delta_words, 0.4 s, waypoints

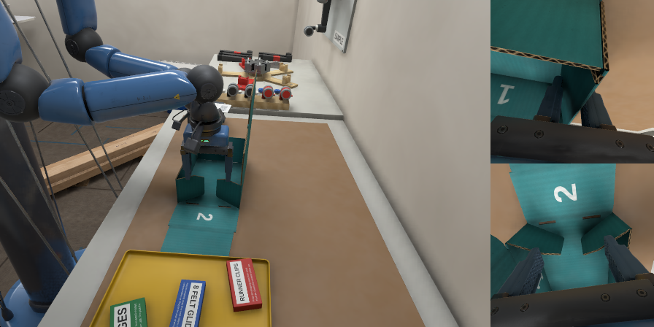R -67 418 616, 1 100 6, -100 1 3, 86. L -37 456 813, 51 86 -5, 8 1 100, 28. Base. Camera 512, 3 53 85, 100 -5 0

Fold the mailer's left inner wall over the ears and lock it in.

R left 4 down 12 near 6 tipleft 1 open 2 L right 7 down 11 away 4 tipaway 1 close 28 B500500500
